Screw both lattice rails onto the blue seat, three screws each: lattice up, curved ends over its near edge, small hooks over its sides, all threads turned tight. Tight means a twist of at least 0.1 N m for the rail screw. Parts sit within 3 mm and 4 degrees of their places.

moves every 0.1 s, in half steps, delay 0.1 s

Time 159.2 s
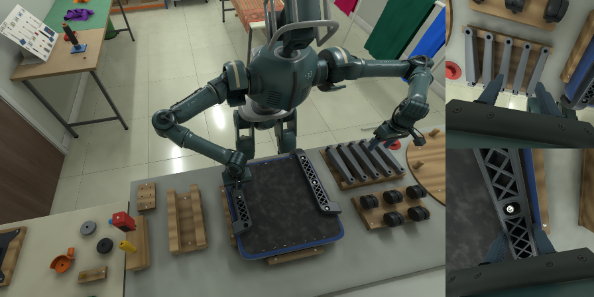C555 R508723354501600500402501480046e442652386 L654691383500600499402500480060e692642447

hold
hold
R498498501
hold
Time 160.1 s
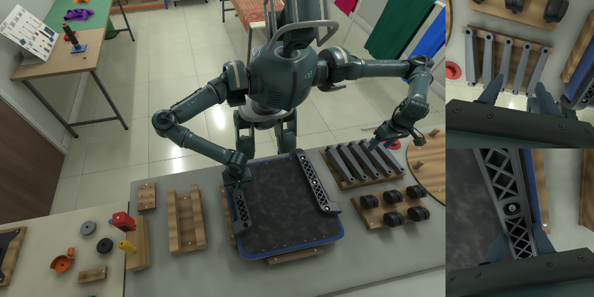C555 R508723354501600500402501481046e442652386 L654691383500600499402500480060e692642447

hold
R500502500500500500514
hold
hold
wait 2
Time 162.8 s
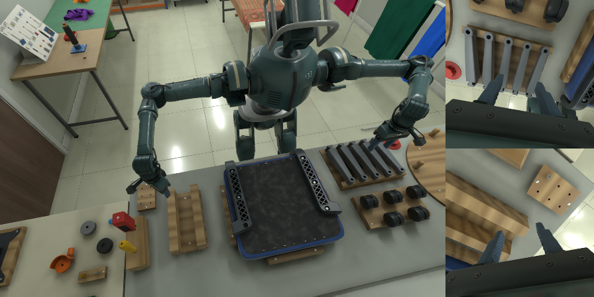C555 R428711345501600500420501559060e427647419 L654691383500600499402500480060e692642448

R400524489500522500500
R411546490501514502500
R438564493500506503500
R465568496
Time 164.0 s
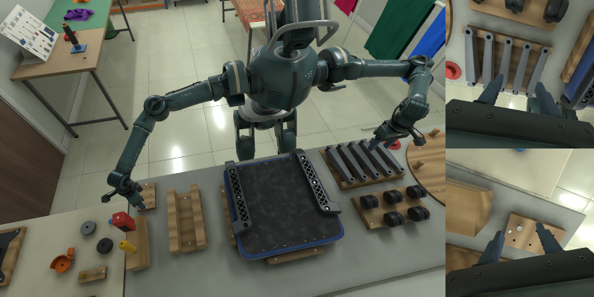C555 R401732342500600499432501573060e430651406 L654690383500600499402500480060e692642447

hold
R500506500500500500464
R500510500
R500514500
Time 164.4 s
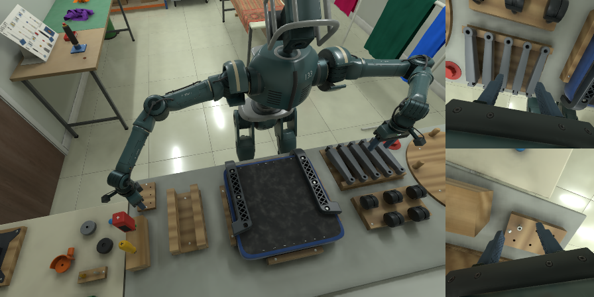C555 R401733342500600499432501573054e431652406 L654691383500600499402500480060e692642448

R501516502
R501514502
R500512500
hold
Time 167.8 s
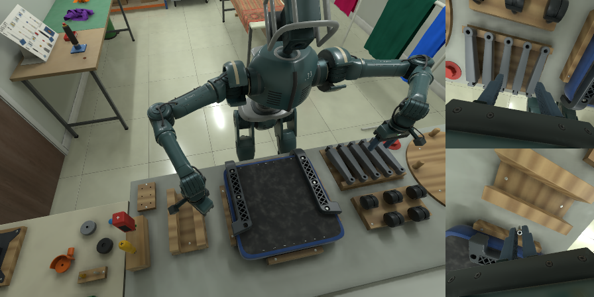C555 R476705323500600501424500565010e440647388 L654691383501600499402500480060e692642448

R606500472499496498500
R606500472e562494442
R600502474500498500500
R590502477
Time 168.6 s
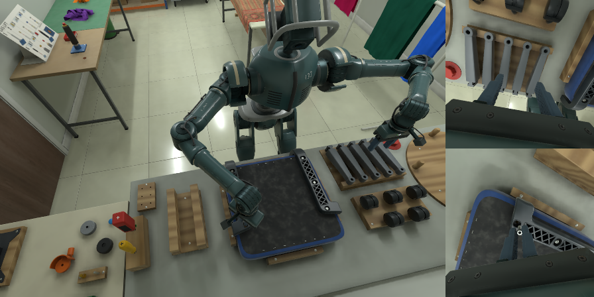C555 R515708313501600501422500563010e463648367 L654691383500600499402500480060e692642448

R503514500
R500506500
hold
hold
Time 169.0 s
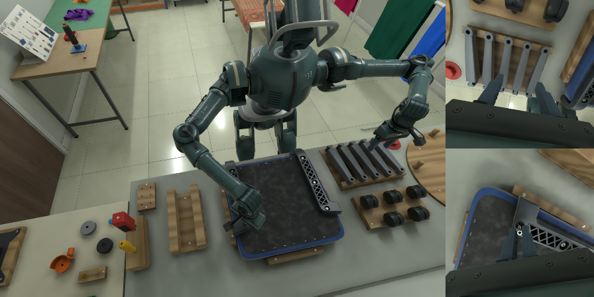C555 R516712313501600501422500563010e464649367 L654691383500600499402500480060e692642448

R500502500
R500504500
R500508500
R500510500
R499510498
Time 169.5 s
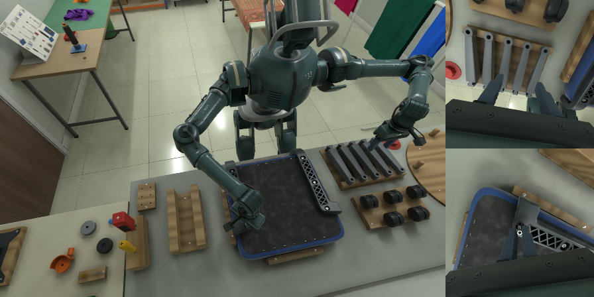C555 R516713313501600501422500563010e464650367 L654691383500600499402500480060e692642448

R499510498
R500510500
R500510500
R500510500
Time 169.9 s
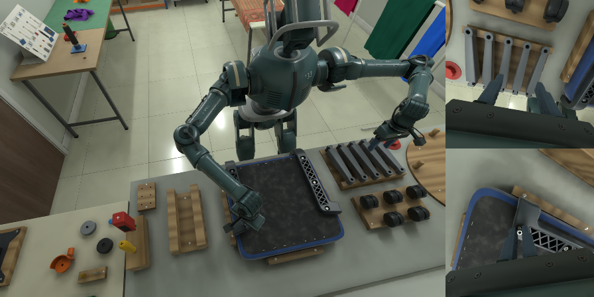C555 R516715313501600501422500563010e464651367 L654691383500600499402500480060e692642448

R500510500
R500510500
hold
hold
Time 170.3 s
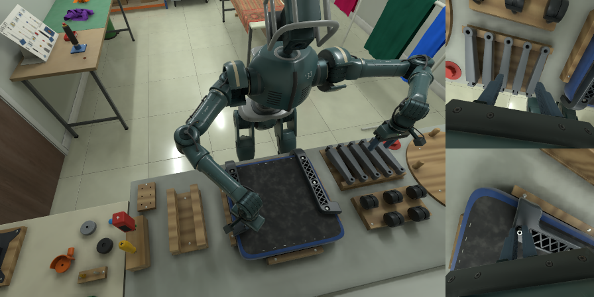C555 R516717313501600501422500563010e465652367 L654691383500600499402500480060e692642448

hold
R500500500500500500540
R500500500500500500540
R500500500500500500540
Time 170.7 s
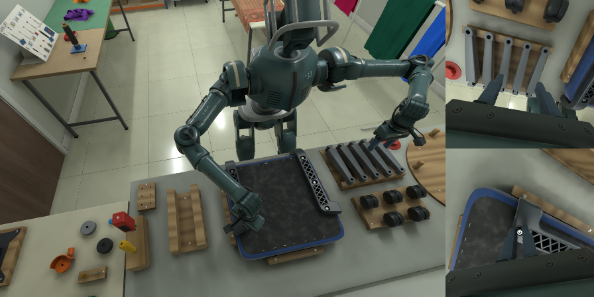C555 R516718313501600501422500563016e465652367 L654691383500600499402500480060e692642448

R500500500500500500540
R500500500500500500537
hold
hold
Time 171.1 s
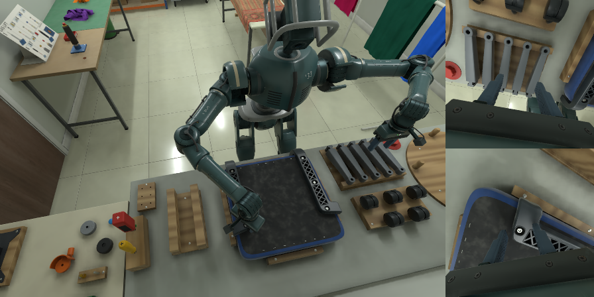C555 R516718313501600501422500563052e465652367 L654691383500600499402500480060e692642448

hold
hold
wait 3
R500494500
R500484500
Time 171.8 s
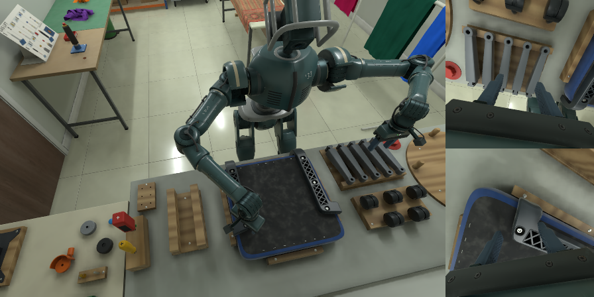C555 R516718313501600501422500563067e465652367 L654691383500600499402500480060e692642448

R498464501500496500500
R496444501500492500500
R488430504500482500500
R477430509500472500500
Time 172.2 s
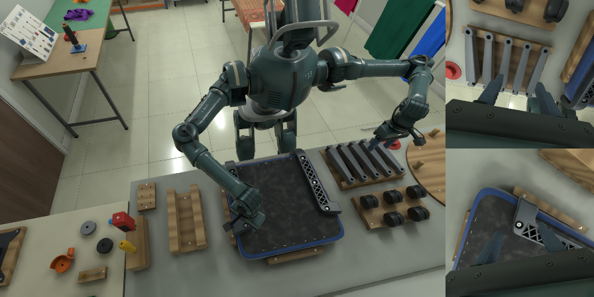C555 R515708313501600501419500559067e464649367 L654691383500600499402500480060e692642448

R465436513500466500500
R456448515500464500500
R455462516500464500500
R452468515500464500500
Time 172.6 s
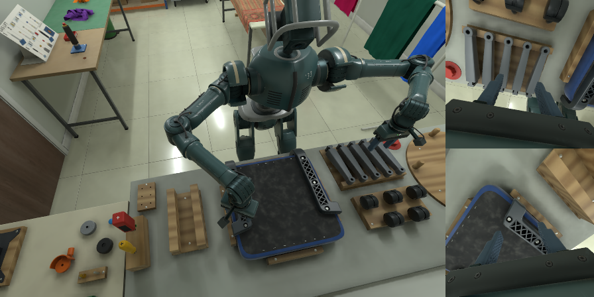C555 R507695316501600500407501537067e458644371 L654691383500600499402500480060e692642448

R450472516500464500500
R451472518500464500500
R450472516501464502500
R450472516501464502500
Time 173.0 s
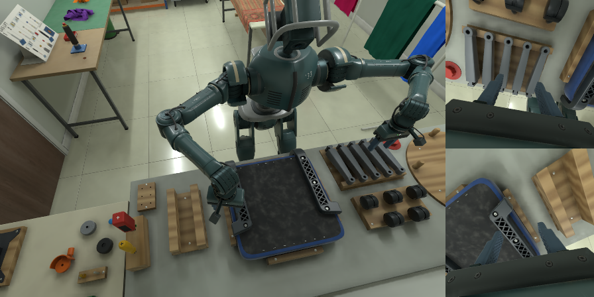C555 R497689320501600500400501510067e450642377 L654691383500600499402500480060e692642448

R449472518500468500500e472488530
R449472518500470500500
R453472517500474500500
R459476515500478500500
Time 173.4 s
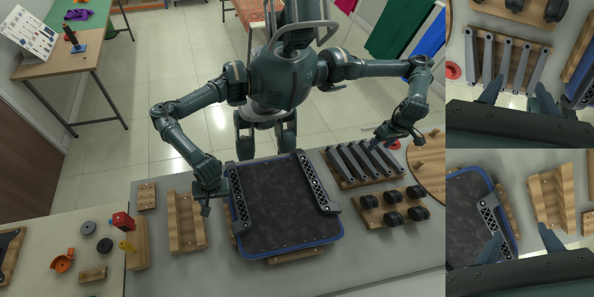C555 R485683323501600500401501486067e444640384 L654691383500600499402500480060e692642448

R467482512500486500500
R476486508500492500500
R488492504500496500500
R496498501
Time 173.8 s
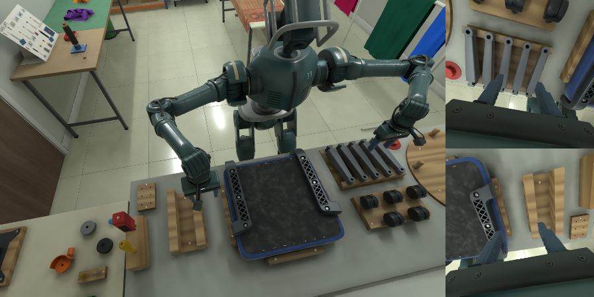C555 R479679325501600499403501476067e441640388 L654691383500600499402500480060e692642448

hold
hold
B500499500
B500496500
B500492500
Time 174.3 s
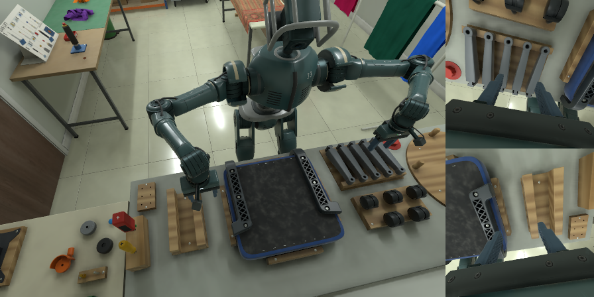C555 R479679325501600499403501476067e440640388 L654691383500600499402500480060e692642448

B500488500
B500484500
B500480500
B500476500
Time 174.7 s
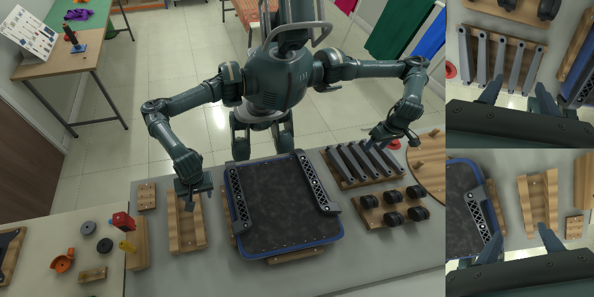C555 R473679324501600500403501476067e436640387 L648691382500600499402500480060e687642447

B500473500
B499471500
B499468500
B500466500
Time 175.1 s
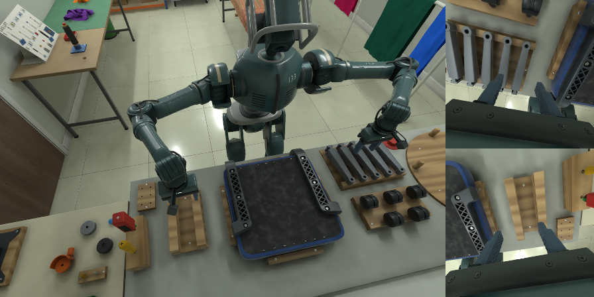C555 R461679322501600500403501476067e424640385 L637691380500600499402500480060e676642445

B500464500
B500463500
B500462500
B500462500
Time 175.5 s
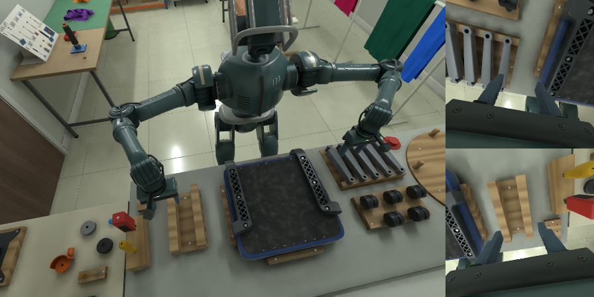C555 R446679319501600500403501476067e409640383 L621691377500600499402500480060e661642442

B499463500
B499463500
B500464500
B500465500
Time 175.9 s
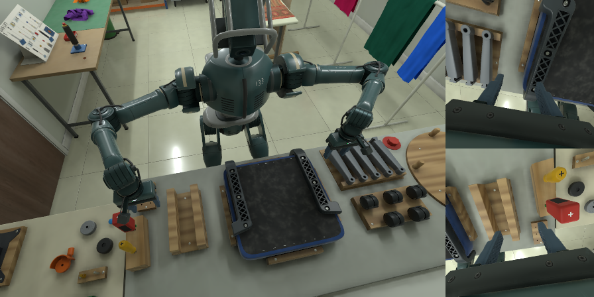C555 R429679317501600499403501476067e393640380 L605691374500600499402500480060e645642439

B500467500
B500470500
B500473500
B500476500
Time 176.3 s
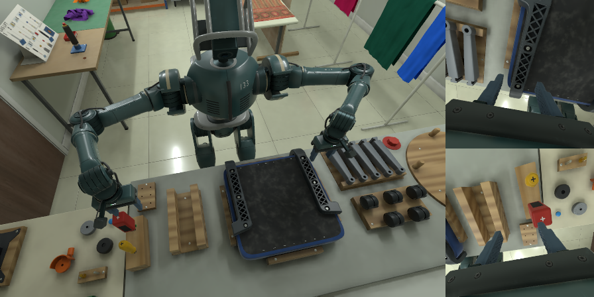C555 R414679313501600500403501476067e376640376 L590691371501600499402500480060e628642436

B500479500
B499482500
B499486500
B500490500
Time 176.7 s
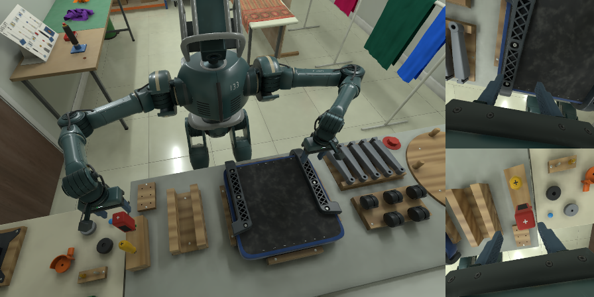C555 R406679312501600500403501476067e368640375 L582691369501600499402500480060e620642434

B500495500
hold
hold
hold
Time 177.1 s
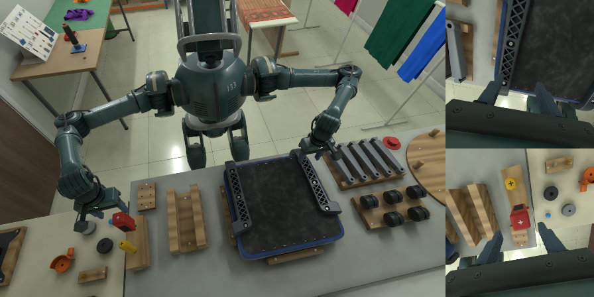C555 R405679312501600500403501476067e367640375 L580691369501600499402500480060e618642434

hold
R499512498
R498526497
R496548495502498499500
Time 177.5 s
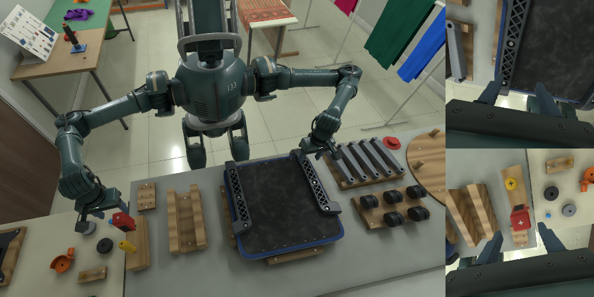C555 R405681312501600500403501476067e366641375 L581691369500600499402500480060e618642434

R495568494
R498578497500498500500
R502576499
R500562500
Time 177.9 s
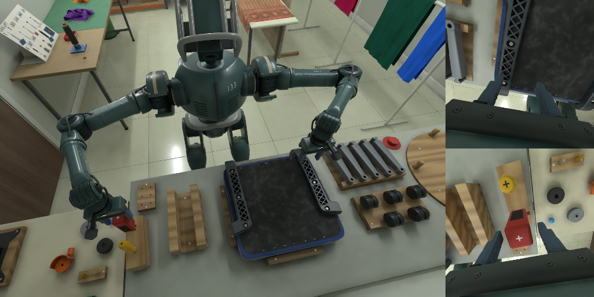C555 R404695311501600500403501475067e366644375 L580691369500600499402500480060e618642434

R500548500
R500532500
R501520502
R500510500
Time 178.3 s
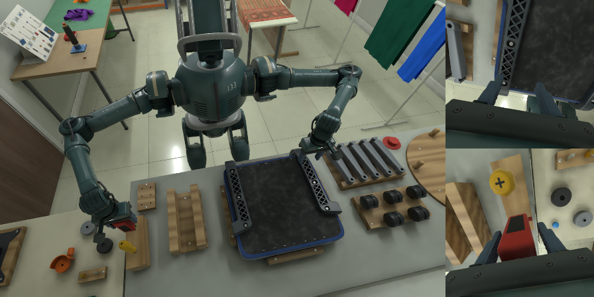C555 R404705311501600500403501475067e366647375 L581691369500600499402500480060e618642434

R500504500
R500500500
hold
R500498500500500500460
R500500500500500500460
R500500500500500500460
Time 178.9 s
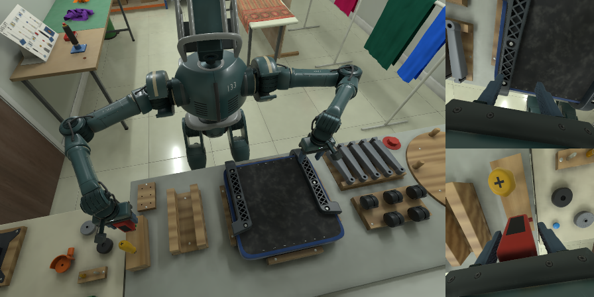C555 R405705311501600500403501475062e366648376 L581691369500600499402500480060e618642434

R500500500500500500460
R500500500500500500460
R500500500500500500490
R500498500500500500490
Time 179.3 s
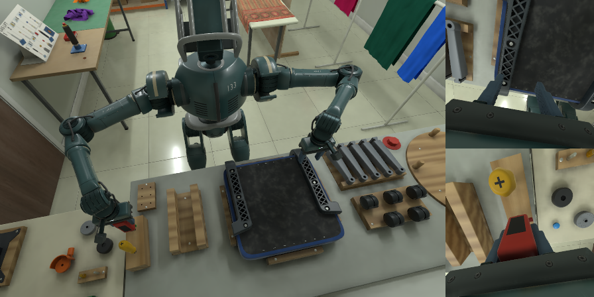C555 R405705311501600500403501475042e366648376 L581691369500600499402500480060e618642434

R500492500500500500490
R500480500
R500464500
R500448500500500500500
R500426500
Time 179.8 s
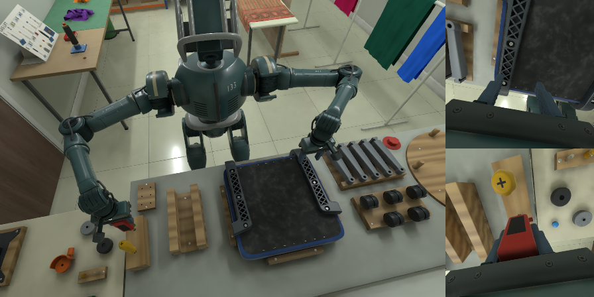C555 R405700311501600500403501475042e366646376 L580691369500600499402500480060e618642434

R502410499e507472492
R512402496e514464485
R525406494
R553426484500502500500
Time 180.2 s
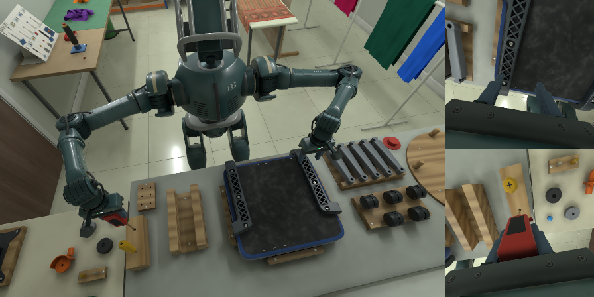C555 R405684311501600500403502474042e367641374 L580691369501600499402500480060e618642434

R578450475500504500500
R595474471498504501500
R598488471498506501500
R590496474498506501500
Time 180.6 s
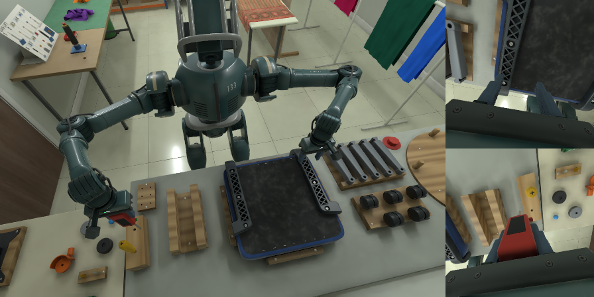C555 R420672306501600500403501477042e377636364 L581691369501600499402500480060e618642434

R578498478
R563498481499504498500
R548498485
R532498489
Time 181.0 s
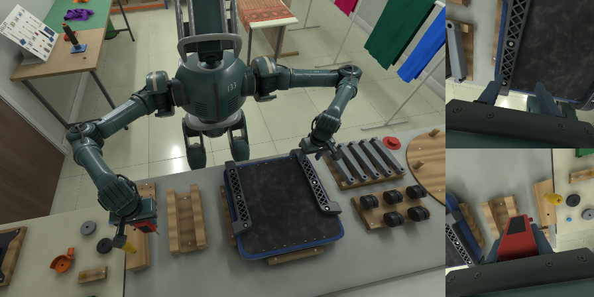C555 R438672301501600500402501480042e389635356 L581691369501600499402500480060e618642434

R520498493
R509498499
hold
hold
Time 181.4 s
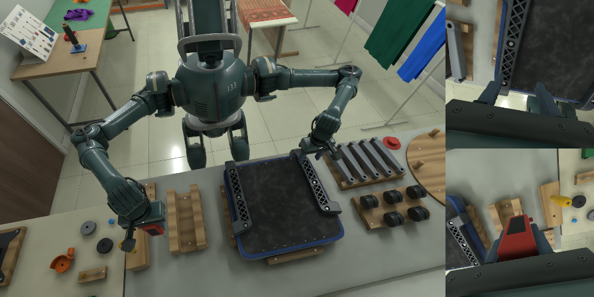C555 R443672299501600500402501481042e393634353 L581691369500600499402500480060e618642434

hold
hold
B500502500
B500506500
B500511500
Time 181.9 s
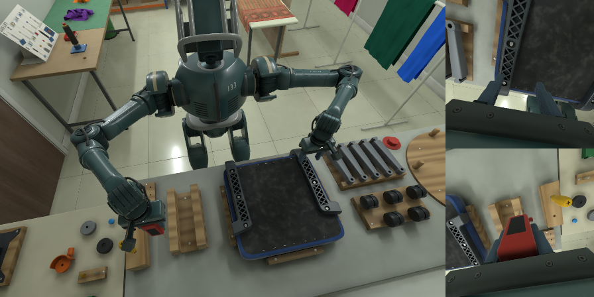C555 R443672300501600500402501481042e393634353 L581691369501600499402500480060e619642434

B500515500
B500519500
B500523500
B500526501
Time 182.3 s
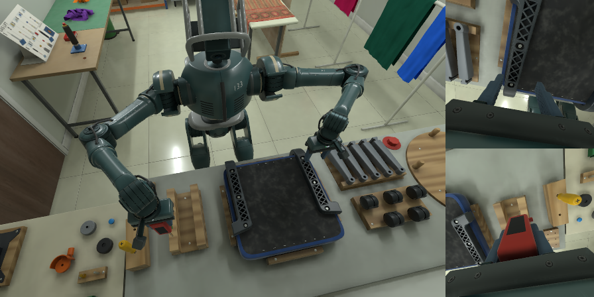C555 R450672301501600500402501481042e399634355 L588691371501600499402500480060e625642435

B500529501
B500532500
B500534500
B500535500
